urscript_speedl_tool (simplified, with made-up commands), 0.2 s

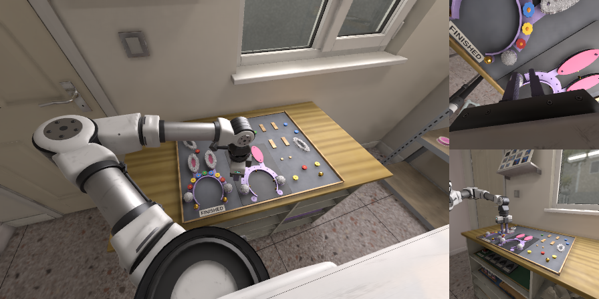R 45 525 328, 0 100 0, 9 0 100, 21. Base. Camera 598, 0 75 66, 100 0 0

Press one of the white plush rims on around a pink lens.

speedl(in_tool([0.172, 0.126, 0.001, 0.00, -0.01, 0.51]), a=5)
rq_move(206)
set_base([0.000, 0.000, 0.00])
